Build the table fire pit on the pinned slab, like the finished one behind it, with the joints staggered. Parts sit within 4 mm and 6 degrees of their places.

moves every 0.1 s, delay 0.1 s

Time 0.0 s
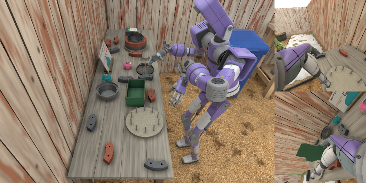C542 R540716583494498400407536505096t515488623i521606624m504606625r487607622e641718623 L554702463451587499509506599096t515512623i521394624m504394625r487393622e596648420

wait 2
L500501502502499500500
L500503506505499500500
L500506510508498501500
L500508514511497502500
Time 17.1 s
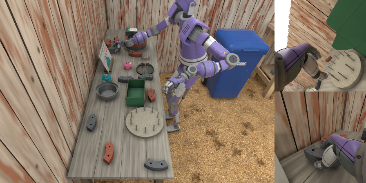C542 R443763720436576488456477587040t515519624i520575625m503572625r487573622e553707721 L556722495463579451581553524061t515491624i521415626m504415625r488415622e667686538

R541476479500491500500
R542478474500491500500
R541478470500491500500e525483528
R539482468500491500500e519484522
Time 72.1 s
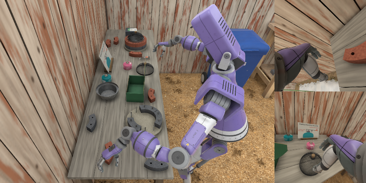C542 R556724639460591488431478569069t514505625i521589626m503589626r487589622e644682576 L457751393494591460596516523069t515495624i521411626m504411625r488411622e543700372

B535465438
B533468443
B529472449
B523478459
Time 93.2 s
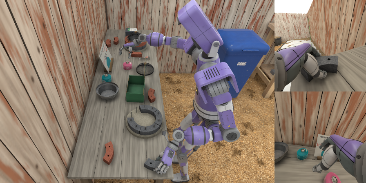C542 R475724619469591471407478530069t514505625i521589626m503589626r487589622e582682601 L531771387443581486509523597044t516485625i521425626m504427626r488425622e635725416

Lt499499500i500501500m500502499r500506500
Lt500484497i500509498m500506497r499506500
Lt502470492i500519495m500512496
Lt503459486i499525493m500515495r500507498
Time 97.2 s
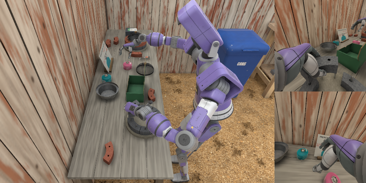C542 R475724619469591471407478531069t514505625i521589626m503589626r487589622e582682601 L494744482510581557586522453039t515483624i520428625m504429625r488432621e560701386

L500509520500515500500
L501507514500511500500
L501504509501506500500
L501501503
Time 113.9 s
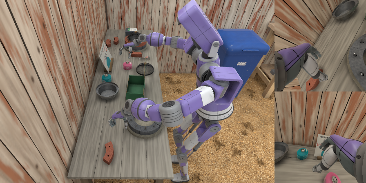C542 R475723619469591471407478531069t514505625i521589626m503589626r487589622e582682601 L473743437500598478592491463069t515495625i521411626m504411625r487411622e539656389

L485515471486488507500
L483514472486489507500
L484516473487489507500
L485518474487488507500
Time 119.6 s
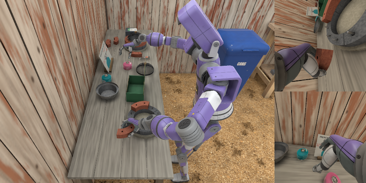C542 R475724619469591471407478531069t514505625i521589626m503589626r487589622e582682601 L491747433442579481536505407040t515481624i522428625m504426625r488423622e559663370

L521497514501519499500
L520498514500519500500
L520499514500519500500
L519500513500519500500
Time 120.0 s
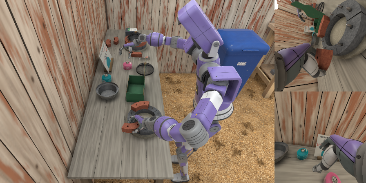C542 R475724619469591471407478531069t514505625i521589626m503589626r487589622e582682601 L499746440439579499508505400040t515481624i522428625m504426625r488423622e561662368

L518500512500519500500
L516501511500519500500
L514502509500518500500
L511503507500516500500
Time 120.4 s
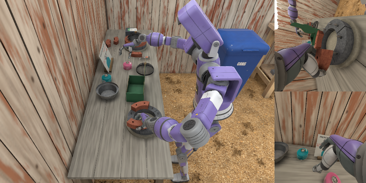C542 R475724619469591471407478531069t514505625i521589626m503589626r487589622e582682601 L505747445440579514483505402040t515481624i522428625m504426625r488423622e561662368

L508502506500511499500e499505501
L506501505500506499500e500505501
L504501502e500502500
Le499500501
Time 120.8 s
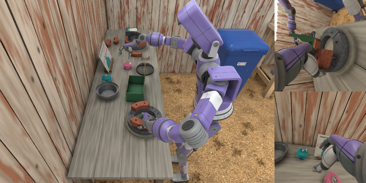C542 R475724619469591471407478531069t514505625i521589626m503589626r487589622e582682601 L509748448444579523469505405040t515481624i522428625m504426625r488423622e561663369

hold
hold
hold
hold
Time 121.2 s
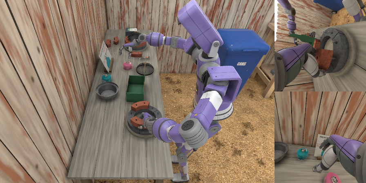C542 R475724619469591471407478531069t514505625i521589626m503589626r487589622e582682601 L509748448444580523469505405040t515481624i522428625m504426625r488423622e560663369

L500501501499500501500
L501504501499500502500
L501506501
L500507500t502459485m501512497r500506499
L500508500
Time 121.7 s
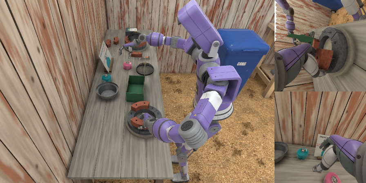C542 R475724619469591471407478531069t514505625i521589626m503589626r487589622e582682601 L509751448442579522469504405040t515481624i522428625m504426625r488423622e560666369

L500508499
L500508500
L501508500
L501507500
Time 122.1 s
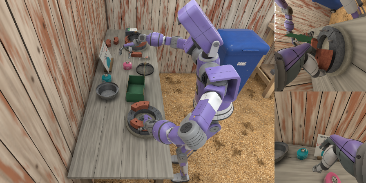C542 R475724619469591471407478531069t514505625i521589626m503589626r487589622e582682601 L509755448442579522469504405040t515481624i522428625m505425625r488423622e560669370

L500504500
L500502500
hold
hold
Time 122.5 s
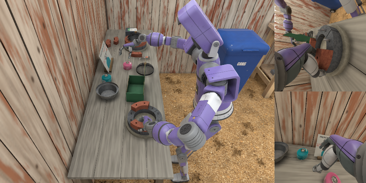C542 R475724619469591471407478531069t514505625i521589626m503589626r487589622e582682601 L509757448442579522469504405040t515481624i522428625m505425625r488423622e560671370

hold
L500500500t501478495i499513497m500506498r500503499
L500499500t499500500i500501500m500501500r500501500
L501498500499500500500t500501500i500499500m500499500r500499500
Lt500501500i500498500m500498500r500498500
L500496500t500501500i500498500m500497500r500497500
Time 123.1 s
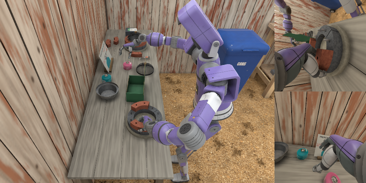C542 R475724619469591471407478531069t514505625i521589626m503589626r487589622e582682601 L509756448442579521469503405044t515484625i522426626m505424626r488422622e560670370

L500494499t500501500i500497500m500497500r500497500
L500487500t500507499i500493500m500492500r500492500
L501481498500499500500t500509500i500490500m499491500r500491500
L501475488501495500500t500506500m499494500r500494500
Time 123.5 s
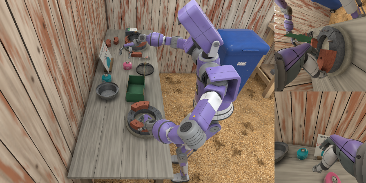C542 R475724619469591471407478531069t514505625i521589626m503589626r487589622e582682601 L509751448442579521470503405057t515490624i522419626m505417626r488414622e560665369

L502471477501490499500i499496500m499498500r500499500
L503474466502486499500r500502500
L502480461502484500500t500499500
L503488466502486500500
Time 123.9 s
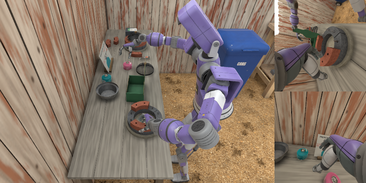C542 R475724619469591471407478530069t514505625i521589626m503589626r487589622e582682601 L510740434440579512488506401062t515492625i521415626m504415626r488414622e573657362

L502493473501489500500
L501496477501491500500
L500495478501491500500
L502495470501488500500
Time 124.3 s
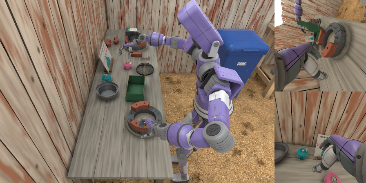C542 R475724619469591471407478531069t514505625i521589626m503589626r487589622e582682601 L511737422438579503505508400062t515491625i521415626m504415626r488414622e584656358

Re500500500 L503495460501484500500e546514492
L503495453502482500500e553520493
L504497443502478500500e556521495
L501491441502478502500e546508498
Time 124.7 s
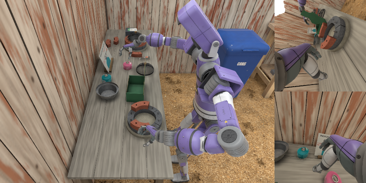C542 R475723619469590471407478531069t514505625i521589626m503589626r487589622e582682601 L512735401439578489531511406061t515491625i521415626m504415626r488414622e603662356

L504501448501480500500
L502503450501481500500
L502504451502481501500
L502506457502482501500
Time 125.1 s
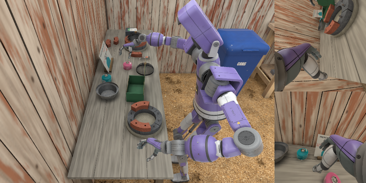C542 R475724619469591471407478531069t514505625i521589626m503589626r487589622e582682601 L514736382443579477553514417061t515491625i521415626m504415626r488414622e613661357

L502507465501483501500
L501507475500487500500
L500506486500493500500
L500503493
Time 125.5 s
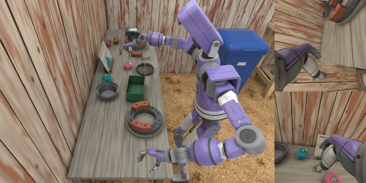C542 R475724619469591471407478531069t514505625i521589626m503589626r487589622e582682601 L514739371448579467568515428061t515491625i521415626m504415626r488414622e612658356

hold
L501500499500500500500
hold
hold
hold
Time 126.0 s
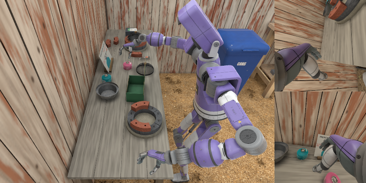C542 R475724619469591471407478531069t514505625i521589626m503589626r487589622e582682601 L515739370448579467568515428061t515491625i521415626m504415626r488414622e613658356

B500498500
B499496500
L500500501 B499495501
Le497497500 B499494502
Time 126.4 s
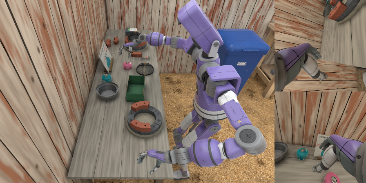C542 R475724620469591471407478530069t514505625i521589626m503589626r487589622e582682602 L515739372448579467568515429061t515491625i521415626m504415626r488414622e613658358

B499492502
B498490502
B498489502
B498488502
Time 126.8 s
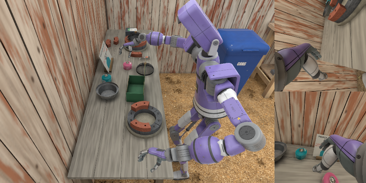C542 R475724623470591471407478530069t514505625i521589626m503589626r487589622e582682606 L516739375448579467569515429061t515491625i521415626m504415626r488414622e614657362

B498486503
B497484503
B497483503
B497481504
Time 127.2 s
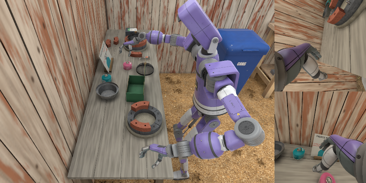C542 R475724628470591470407478529069t514505625i521589626m503589626r487589622e582682612 L518739380448579466569515429061t515491625i521415626m504415626r488414622e616657368

B497480504
B496479505
B496477505
B496476505
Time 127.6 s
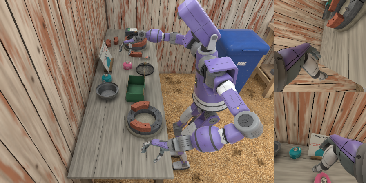C542 R474724635470591470406478528069t514505625i521589626m503589626r487589622e581682621 L521739388449579466570515430061t515491625i521415626m504415626r488414622e619657378

B496475505
B495474505
B495472505
B495471506
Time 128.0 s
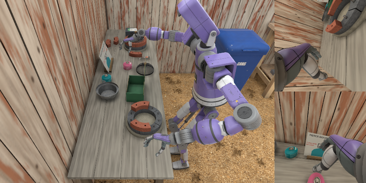C542 R474724646471591470406478526069t514505625i521589626m503589626r487589622e581682632 L525739400449579465571515432061t515491625i521415626m504415626r488414622e623657389

B495470506
B495469506
B495468506
B495467507
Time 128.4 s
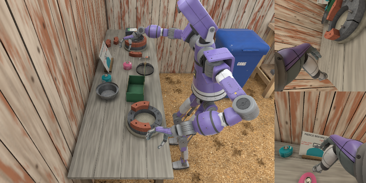C542 R473724656471591469406478525069t514505625i521589626m503589626r487589622e581682645 L528739410450579464572515433061t515491625i521415626m504415626r488414622e626657403

B494466507
B494465507
B494465507
B494464508
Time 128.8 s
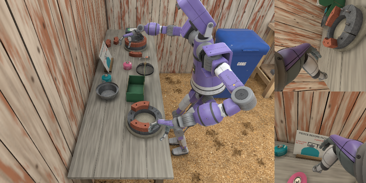C542 R472724668472591468405478523069t514505625i521589626m503589626r487589622e580682659 L533739424451579463574515434061t515491625i521415626m504415626r488414622e631657418

B494463508
B494462508
B494462507
B493461507
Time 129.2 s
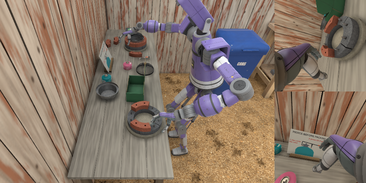C542 R470724683473591468404478520069t514505625i521589626m503589626r487589622e578682675 L537739440452579462576515436061t515491625i521415626m504415626r488414622e635657435

B493460508
B493460508
B493459508
B494460508
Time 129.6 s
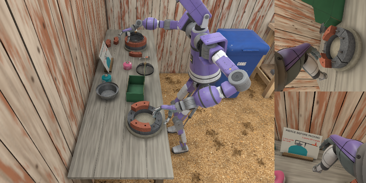C542 R468724697474591467404478518069t514505625i521589626m503589626r487589622e576682692 L541739456453579460577515438061t515491625i521415626m504415626r488414622e639657453

B494459509
B493459509
B493459508
B493458508
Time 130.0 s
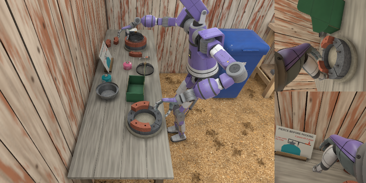C542 R466724709474591466404478516069t514505625i521589626m503589626r487589622e574682708 L544739470453579459578515440061t515491625i521415626m504415626r488414622e642657472

B493458508
B493458509
B493459508
B493459508
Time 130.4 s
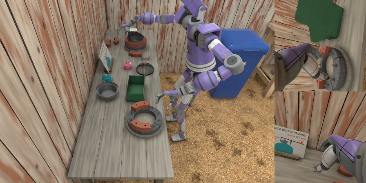C542 R463724725475591466403478513069t514505625i521589626m503589626r487589622e571682725 L548739488455579458580515442061t515491625i521415626m504415626r488414622e646657490

B493459508
B493459509
B493459508
B494459508
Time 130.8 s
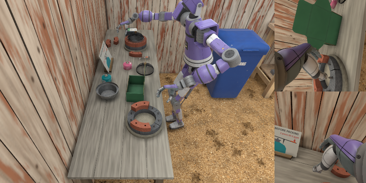C542 R460724737476591465403478511069t514505625i521589626m503589626r487589622e568682742 L550739502456579457581515444061t515491625i521415626m504415626r488414622e648657509

B494460508
B494461508
B493462508
B493462508
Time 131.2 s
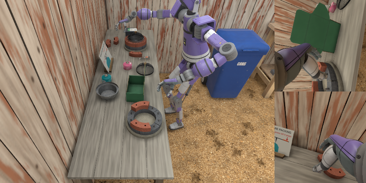C542 R456724751477591465403478508069t514505625i521589626m503589626r487589622e564682758 L552739518457579456583515446061t515491625i521415626m504415626r488414622e650657527

B494463508
B494463507
B494463507
B494465507
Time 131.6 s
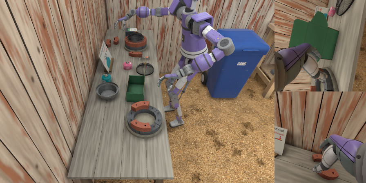C542 R453724763478591464403478506069t514505625i521589626m503589626r487589622e561682773 L554739533458579455584515448061t515491625i521415626m504415626r488414622e652657544

B494466507
B494467507
B495468507
B495469506
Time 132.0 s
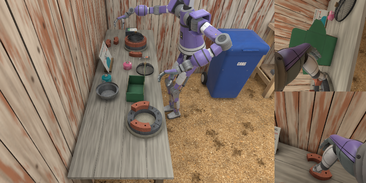C542 R450724774478591464402478504069t514505625i521589626m503589626r487589622e557682787 L556739546459579454585515450061t515491625i521415626m504415626r488414622e653657560

B495470506
B495471506
B495471506
B495473505
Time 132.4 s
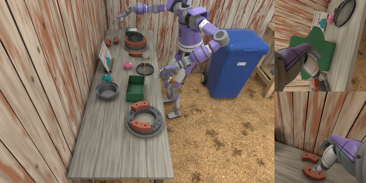C542 R446724785479591463402478502069t514505625i521589626m503589626r487589622e554682798 L557739559459579453586515451061t515491625i521415626m504415626r488414622e654657573

B496474505
B496476505
B496477505
B496478504
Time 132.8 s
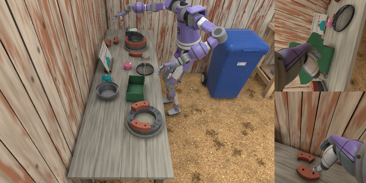C542 R444724792480591463402478501069t514505625i521589626m503589626r487589622e551682808 L557739568460579453587515452061t515491625i521415626m504415626r488414622e654657584

B497479504
B497481504
B497483504
B497484503
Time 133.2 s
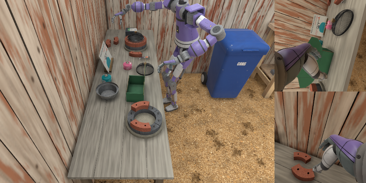C542 R442724799480591463402478500069t514505625i521589626m503589626r487589622e549682816 L558739576461579452587515453061t515491625i521415626m504415626r488414622e655657593

B498485503
B498487503
B498488502
B498490502
